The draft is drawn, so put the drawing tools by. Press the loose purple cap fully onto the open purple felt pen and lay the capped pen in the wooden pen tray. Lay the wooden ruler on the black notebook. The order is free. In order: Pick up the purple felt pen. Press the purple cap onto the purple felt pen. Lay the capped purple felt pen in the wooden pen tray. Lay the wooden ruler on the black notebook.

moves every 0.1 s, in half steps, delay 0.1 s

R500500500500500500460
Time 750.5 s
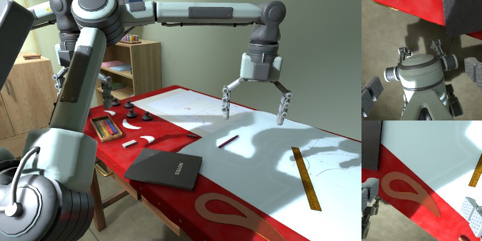C525 R546562383500600500597500476116e461503374 L437558397500600500597500477116e356519410

R500506513503502499460 L498500506
R501516532504508499460 L495500513e491492497
R505530559510514497500 L493500527e484484492
R510542582514518496500 L489500538e481490493
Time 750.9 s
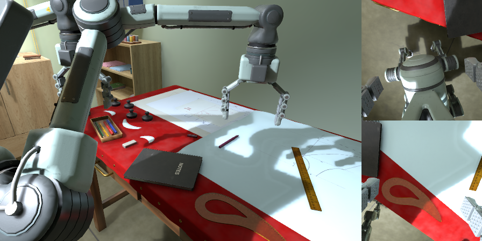C525 R547565390501600504596500471108e461506376 L436558400500600500597500477116e354517410

R509548594517522495460 L484500547e481502500
R509550596517524493460 L483500554
R508548598518524491460 L481500559e481500500
R510550599516524491467 L481502559e481488493
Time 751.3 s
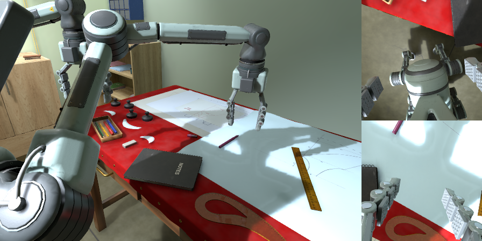C525 R549576411507599515589500455052e461514382 L433558411500600500597500477116e350518410

R510550599516524491500 L483500554e482494496
R510550599517524489500 L484498547e489502500
R510550599517522489500 L488500536
R510550599515522488500 L491500525
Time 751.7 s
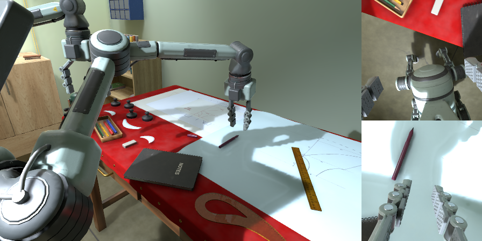C525 R551587432518596523580500439034e461524388 L429558422500600500597500476116e348518410

R510554586514522490500 L497500516
R507556572512518491500
R504554548509512493500e500536513 L500500500
R504548525
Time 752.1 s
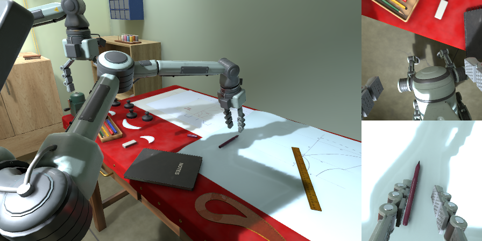C525 R553599448527593527571500429034e461535392 L429558424500600500597500477116e347518410

R504532508
R502514501
hold
hold
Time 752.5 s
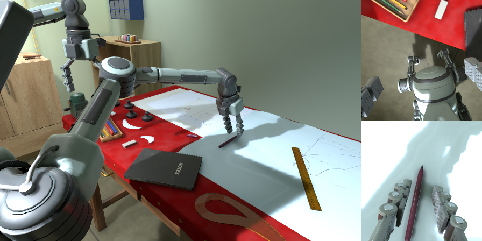C525 R553604449528592528571500429034e461537392 L429558424500600500597500477116e347518410

R500500500
R500502500
R499506497
R499508497
R499508497
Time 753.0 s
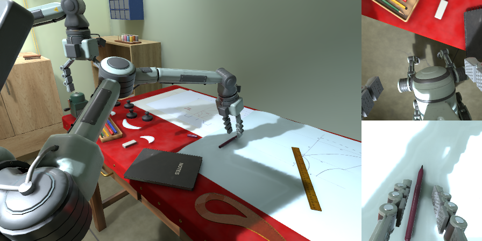C525 R553604448528592528571500429034e461537392 L429558423500600500597500477116e347518410

R499510497
R499510497
R499508497500498500500
R499508497
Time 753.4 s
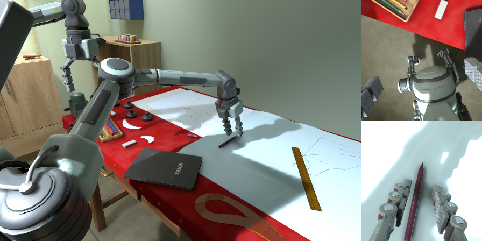C525 R552606448528592528571500429034e460538393 L429558424500600500597500477116e347518410

R498508499
R498510499
R500510500
R500508500
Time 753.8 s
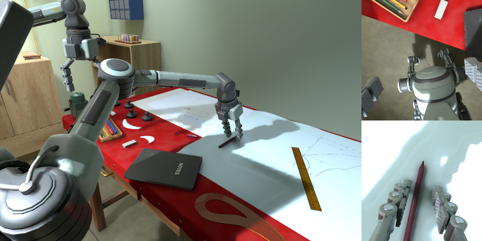C525 R552608448527592528571500430034e460539393 L429558423500600500597500477116e347518410

R500508500
R500508500
R500510500
R500500500
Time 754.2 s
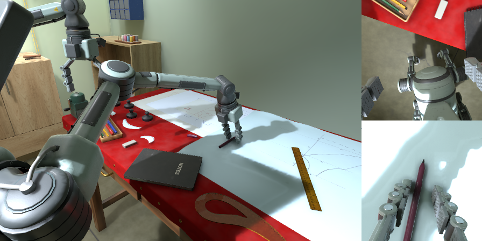C525 R552610448528592528571500430034e460539393 L429558423500600500597500477116e347518410

hold
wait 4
R500500500500500500490
R500502500500500500490
R500502500500500500490
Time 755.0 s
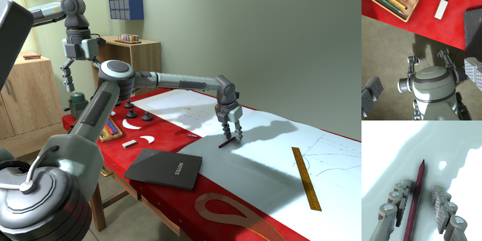C525 R552610448527592528571500430033e460539393 L429558423500600500597500477116e347518410

hold
R500502500500500500490
R500502500500500500476
R499502502
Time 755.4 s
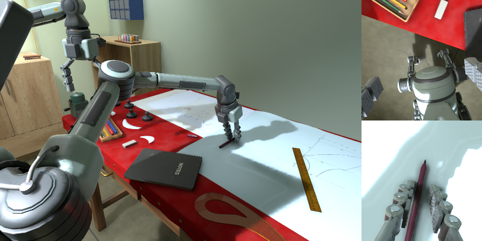C525 R552610447528592528571500430014e460539393 L429558423500600500597500477116e347518410

hold
hold
hold
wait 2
R500480500 L518510498497496490460
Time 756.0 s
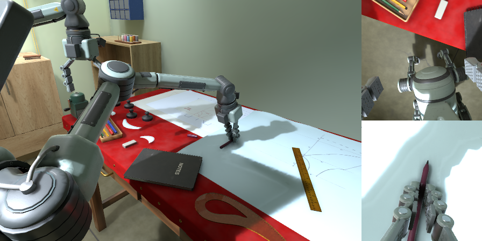C525 R552610448528592528571500430009e460540393 L429558423500600500597500477116e347518410

R496458499502498501500 L539522497495492479460
R471444492506486506500 L561536496494486468460
R440446483511472517500 L578544495493482459500
R417460477517462525500 L587548494493482453500
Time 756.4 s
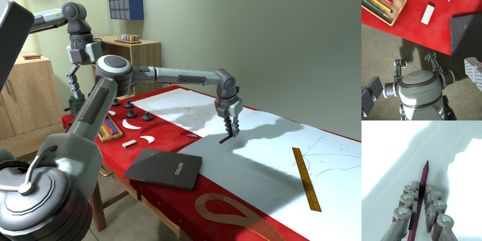C525 R548601447522592533576505435009e457531390 L439564423518598497597482485116e346525413

R403480475517454529500 L591550496494480451460e479552518
R395490472516450533500 L593552494496480450460
R394490469513450536500 L593552494499480449460
R394490469508450537500e526462479 L591550496501482449460
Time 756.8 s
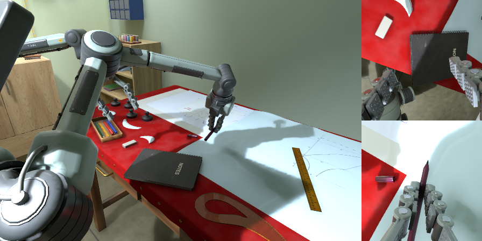C525 R527596441489588547589530466009e456518385 L459575421551586499586449500076e343537417

R396490470506450536500e529470483 L588548497501482449460
R399490469504450537500 L584546495502484456462
R405492469500454536500 L575544497504488465500
R424494476498464529500 L558536497503492478500
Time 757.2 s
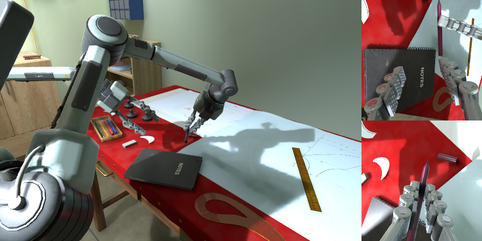C525 R504594434450577540584554500009e461514382 L478585421576564508563423509040e347548420

R449494482498474518500 L538528501501496490500
R474496491499486510500 L521514501
hold
hold
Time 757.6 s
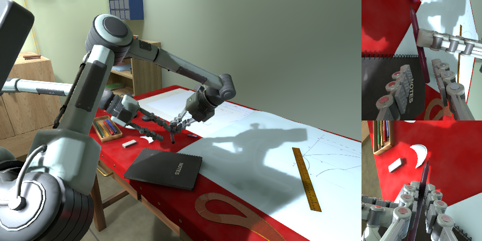C525 R494593431436571530576564513009e462514382 L485590421581558510557419510034e351551420

hold
L512508502
L524518504
L528522504
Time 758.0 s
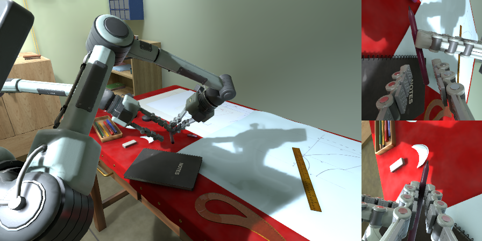C525 R494593431436571530576564512009e462514382 L487591421581558510557419510034e353552421

L526518505
L515510501
L504504499
hold
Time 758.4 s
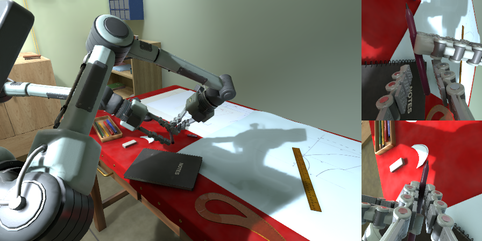C525 R495593431436571530576564512009e462514382 L491595421581558510558419510034e357554421

L500500500500500500466
hold
hold
hold
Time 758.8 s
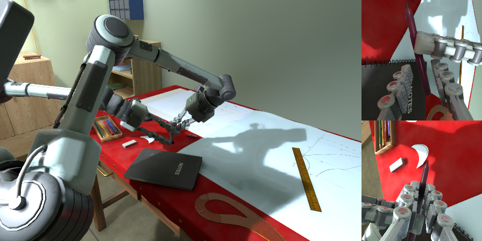C525 R495593431436571530576564512009e462514382 L491595421581558510558419510021e357554421

hold
hold
hold
hold
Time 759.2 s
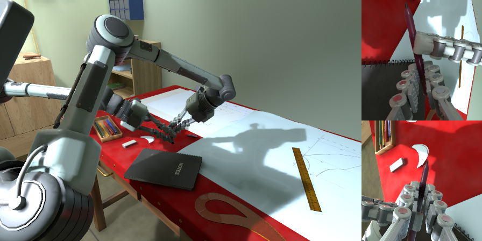C525 R494593431436571530576564512009e463514382 L491594421581558510557419509009e357554421

R500500500500498500521
hold
hold
hold
hold
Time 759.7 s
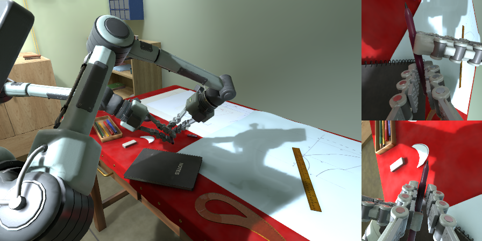C525 R494593431436571529576564513025e463515382 L491595421581558510558419509009e357554421

hold
R509492505499498497500
R520476515499494496500
R529476527498478489504
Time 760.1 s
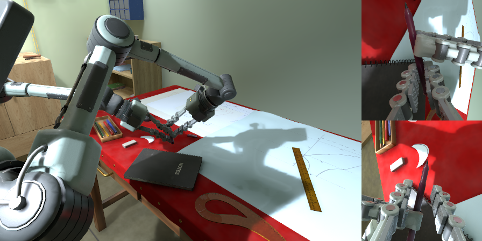C525 R496591432436572528576563514030e464515382 L491595422581558510558419510009e357554421

R531492534496454475500
R529508538498438463500
R525514538501434460500
R523516538506434460500
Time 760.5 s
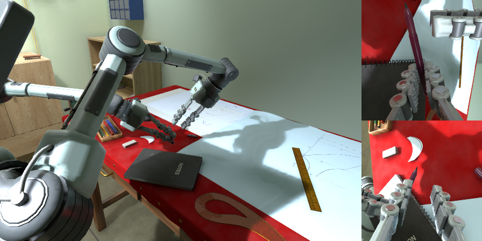C525 R502590440446584505578547541034e469524387 L491595422581558510558419510009e357554421

R523518538509436461500
R523518538511436462500
R524516540515438463500
R522520540521442465500e461504508
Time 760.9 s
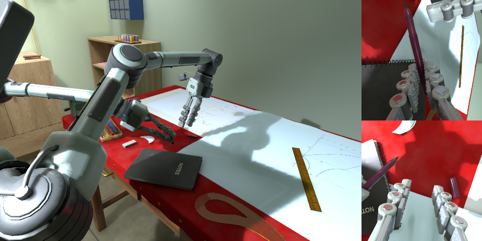C525 R508594448475596490558523578034e466531390 L491595421581558510558419510009e357554421

R521530537523446470500e453498503
R515538529519458477500e459502503
R510546514511478487500
R504538506506492496500
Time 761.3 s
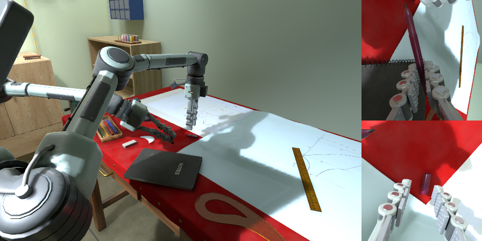C525 R512601455497600499529502596034e458532391 L491595421581558510558419510009e357554421

R501518503503498499500
hold
hold
R496512505
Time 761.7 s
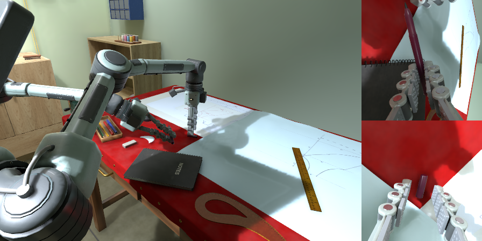C525 R512605455498600501527500596034e458533391 L491595421581558510557419510009e357554421

R494524511
R495528509
R499524504
R500514500
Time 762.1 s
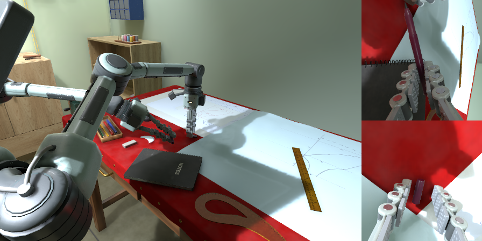C525 R511609457498600501527500596034e458536392 L491595422581558510558419510009e357554421

hold
hold
R500500500500500500465
hold
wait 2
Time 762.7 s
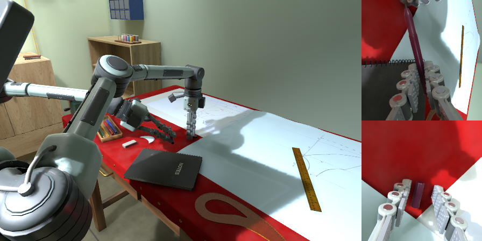C525 R511611457498600501527500596034e458537392 L491595421581558510558419510009e357554421

hold
hold
hold
hold
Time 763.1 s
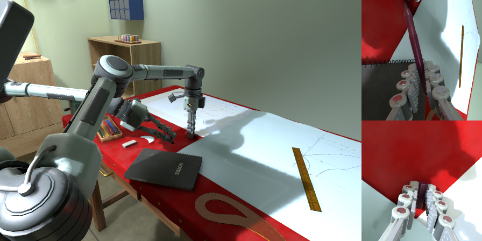C525 R511611457498600501527500596012e458537392 L491595421581558510558419510009e357554421

hold
hold
R500478500
R496456501500504500500
R483444500493522502500
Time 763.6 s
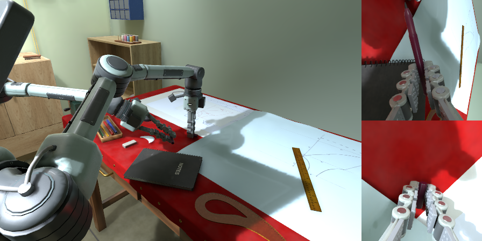C525 R511607457498600501528500596011e458535392 L491595422581558510558419510009e357554421

R470446500488542504500
R464462500485554507500
R460478501485560512500
R457490502485562514500
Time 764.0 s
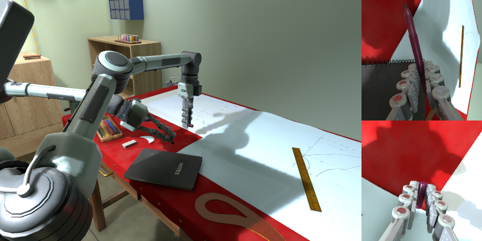C525 R505597457493600493557509582011e460535392 L491595421581558510557419509009e357554421

R457490502487562514500
R457490502490562516500
R457490502492562516500
R459490496492558516500
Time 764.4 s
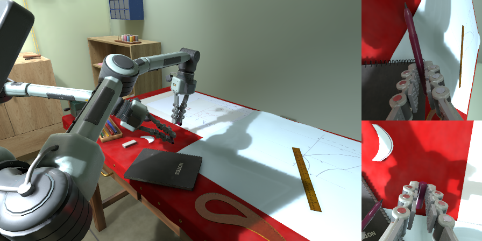C525 R495595458478597491586523546011e462535392 L491595421581558510558419509009e357554421

R465490490495550515500e475470491
R483494477497532509500
R497496467499514504500
R502500475
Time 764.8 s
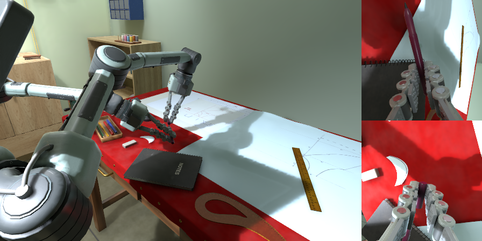C525 R489594454467594497593533517011e455529390 L491594421581558510557419509009e357554421

hold
R500500500498500499500
R500500500
hold
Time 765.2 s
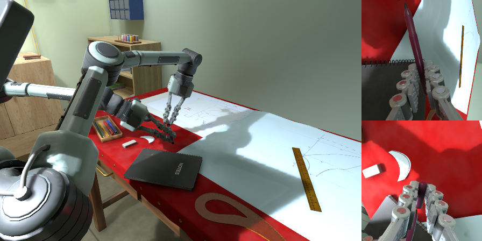C525 R489593452467594496593533515011e454528389 L491595421581558510558419510009e357554421

R502498494
R502498488
R502500482
R502502482
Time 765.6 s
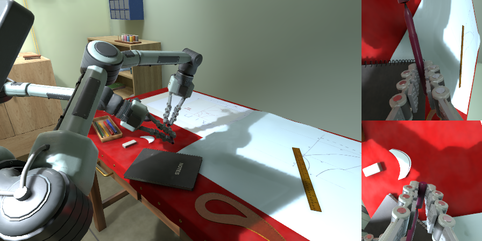C525 R490593450467594497593533515011e453527389 L491595421581558510558419509009e357554421

R501502485
R501500490
R502500494
R501500496
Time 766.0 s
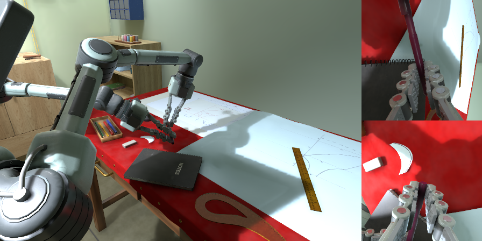C525 R490593447467594497593533516011e451526388 L491595421581558510558419510009e357554421

R501498496
hold
R503498499
R503496499
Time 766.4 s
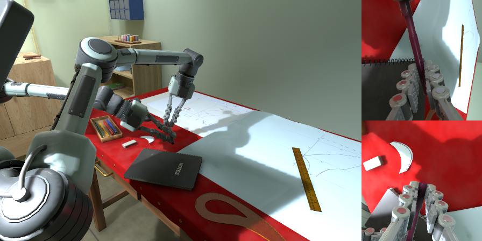C525 R490593447467594497593533516011e451526388 L491594421581558510557419509009e357554421

hold
R501496498
R503500492
R502502488
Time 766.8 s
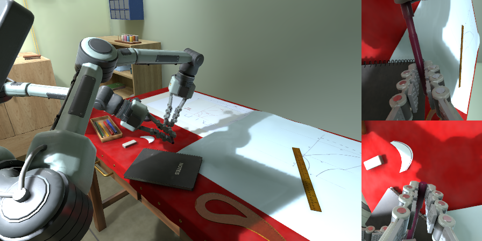C525 R490593447467594497593533516011e451526388 L491594421581558510557419509009e357554421

R501502492
hold
hold
R501502492498502499500
